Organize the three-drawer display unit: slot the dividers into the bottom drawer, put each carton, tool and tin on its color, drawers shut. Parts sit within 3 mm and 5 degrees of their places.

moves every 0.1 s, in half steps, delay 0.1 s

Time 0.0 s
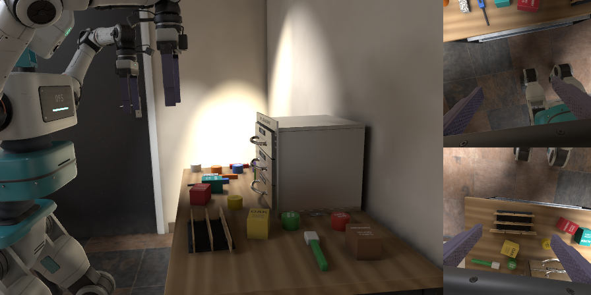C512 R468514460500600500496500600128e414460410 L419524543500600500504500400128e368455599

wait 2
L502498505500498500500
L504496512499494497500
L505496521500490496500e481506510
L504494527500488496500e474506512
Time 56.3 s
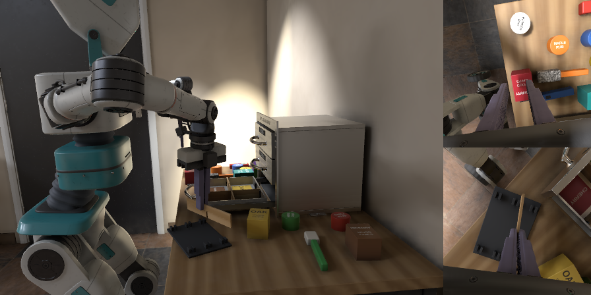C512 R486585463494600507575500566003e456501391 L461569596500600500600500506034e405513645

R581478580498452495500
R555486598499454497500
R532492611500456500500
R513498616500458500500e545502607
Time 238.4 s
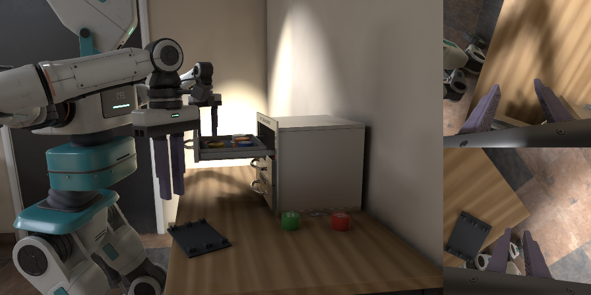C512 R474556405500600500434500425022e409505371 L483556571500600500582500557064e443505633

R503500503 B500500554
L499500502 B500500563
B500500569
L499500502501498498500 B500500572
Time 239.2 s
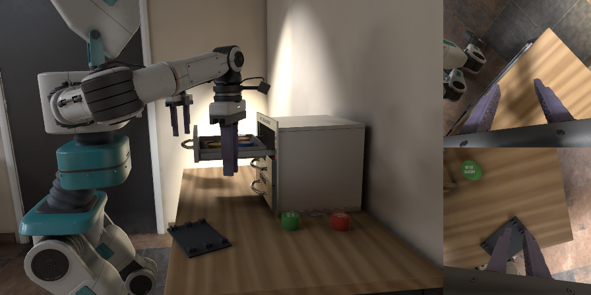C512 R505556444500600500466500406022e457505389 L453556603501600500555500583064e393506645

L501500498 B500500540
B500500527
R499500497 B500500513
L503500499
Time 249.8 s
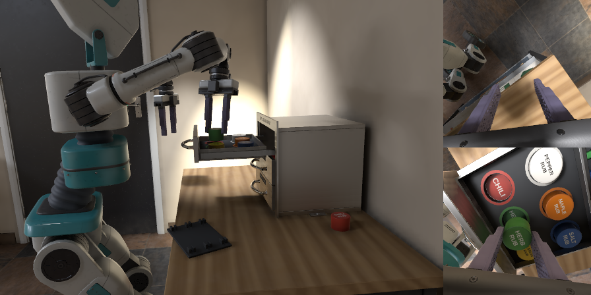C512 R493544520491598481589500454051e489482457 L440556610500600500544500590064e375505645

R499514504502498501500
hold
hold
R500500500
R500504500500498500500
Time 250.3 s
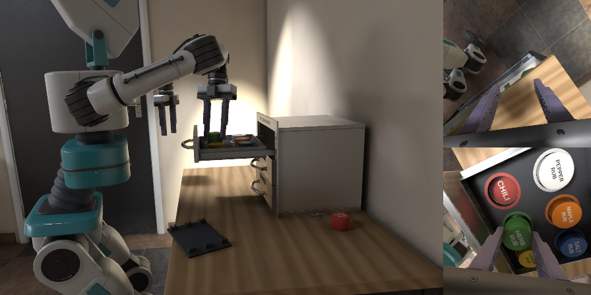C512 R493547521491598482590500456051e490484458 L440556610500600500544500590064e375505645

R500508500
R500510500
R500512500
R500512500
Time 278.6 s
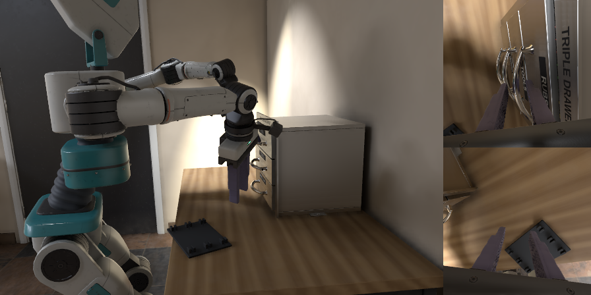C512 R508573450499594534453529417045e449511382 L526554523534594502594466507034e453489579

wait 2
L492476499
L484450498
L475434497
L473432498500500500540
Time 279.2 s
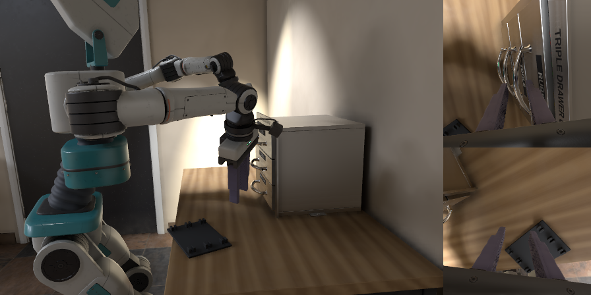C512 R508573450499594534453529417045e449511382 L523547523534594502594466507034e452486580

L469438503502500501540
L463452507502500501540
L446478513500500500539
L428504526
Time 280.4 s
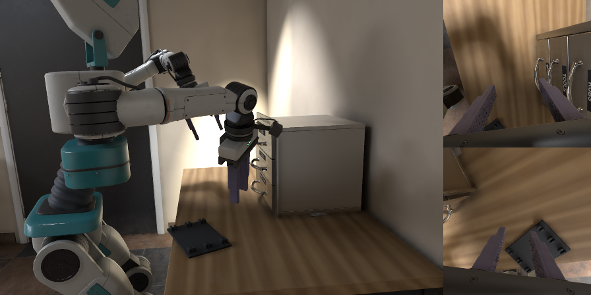C512 R508573450499594534453529417045e449511382 L488547535535594502593465507080e439477604

hold
hold
hold
hold
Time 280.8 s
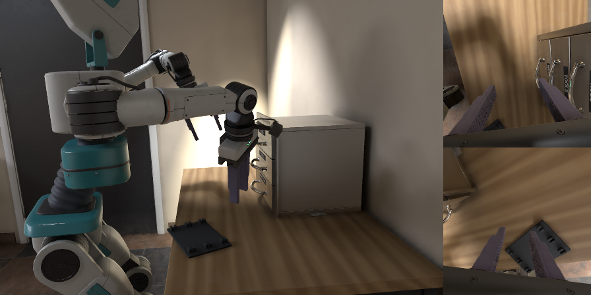C512 R508573450499594534453529417045e449511382 L488547536535594502594465507080e439477605

hold
hold
hold
hold
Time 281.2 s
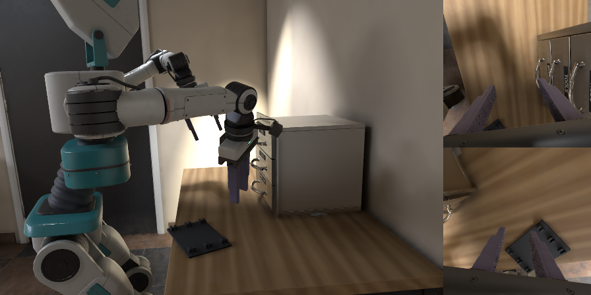C512 R508573450499594534453529417045e449511382 L488547536535594502594465507080e439477605

hold
hold
hold
hold
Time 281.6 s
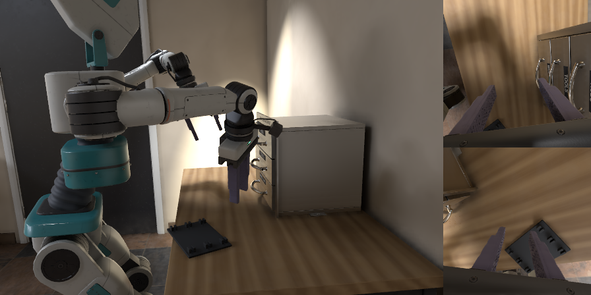C512 R508573450499594534453529417045e449511382 L488547536535594502594465507080e439477605

done
